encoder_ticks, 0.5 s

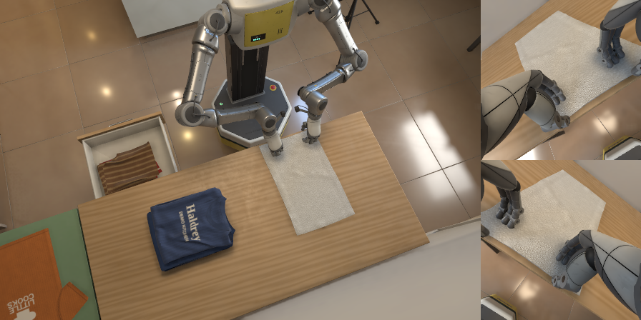R joints 59 47 -92 119 33 -66 97, 522 -84 825, -26 9 -96, 96 9 -25, 33, tips 15 26 134, 25 75 135, 7 75 135, -12 76 131. L joints 31 33 -57 117 25 -87 70, 520 76 824, -26 -9 -96, -96 8 25, 33, tips 15 -26 134, 24 -75 135, 6 -75 135, -11 -76 132. Torso joints 773. Base. Camera 1081 -469 2459, -31 11 -94, 33 94 0
2715,2580,1003,3406,2425,1296,3153,33,15,26,134,25,75,135,7,75,135,-12,76,131,2402,2423,1396,3383,2337,1059,2842,33,15,-26,134,24,-75,135,6,-75,135,-11,-76,132,773,0,0,2048

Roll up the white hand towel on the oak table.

2673,2582,978,3455,2284,1247,3213,33,15,27,134,25,75,135,6,75,136,-11,75,131,2357,2433,1359,3432,2226,1073,2866,34,14,-26,134,24,-75,135,7,-76,136,-11,-77,132,773,0,0,2048
